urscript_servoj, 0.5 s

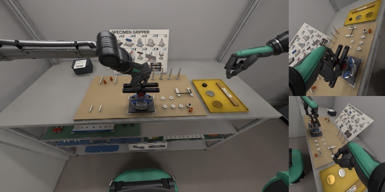R joints 126 79 -113 80 133 -79 -39, 475 -398 204, -24 24 -94, 71 70 0, 0, tips 10 46 123, 21 48 123, 6 44 68, -10 41 60, -22 41 54. L joints 114 39 -101 117 75 -55 46, 463 -8 161, 0 0 -100, -76 65 0, 6, tips 18 -32 106, 18 -63 108, 6 -43 73, -10 -41 61, -22 -39 57. Torso joints 228. Base. Head -3 40. Camera 146 -4 457, 67 -4 -74, -5 -100 1
servoj([2.1941, 1.3787, -1.9738, 1.4047, 2.3219, -1.3868, -0.6885]) # right
rq_move(255) # right
set_thumb([0.010, 0.046, 0.123]) # right
set_index([0.021, 0.048, 0.123]) # right
set_middle([0.006, 0.044, 0.068]) # right
set_ring([-0.010, 0.041, 0.060]) # right
set_little([-0.022, 0.041, 0.054]) # right
servoj([1.9915, 0.6775, -1.7612, 2.0445, 1.3105, -0.9677, 0.7944]) # left
rq_move(239) # left
set_thumb([0.018, -0.032, 0.106]) # left
set_index([0.018, -0.063, 0.108]) # left
set_middle([0.006, -0.043, 0.073]) # left
set_ring([-0.010, -0.041, 0.061]) # left
set_little([-0.022, -0.039, 0.057]) # left
set_torso([0.228])
set_base([0.000, 0.000, 0.0000])
set_head([-0.0517, 0.6956])

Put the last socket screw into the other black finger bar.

servoj([2.1939, 1.3781, -1.9740, 1.4076, 2.3214, -1.3847, -0.6862]) # right
rq_move(254) # right
set_thumb([0.011, 0.046, 0.123]) # right
set_middle([0.006, 0.044, 0.067]) # right
set_little([-0.021, 0.041, 0.054]) # right
servoj([1.9103, 0.3774, -1.6942, 1.7720, 1.4890, -0.8746, 0.4180]) # left
set_index([0.018, -0.062, 0.108]) # left
set_middle([0.006, -0.044, 0.074]) # left
set_ring([-0.010, -0.039, 0.065]) # left
set_little([-0.022, -0.039, 0.060]) # left
set_base([0.000, 0.000, -0.0001])
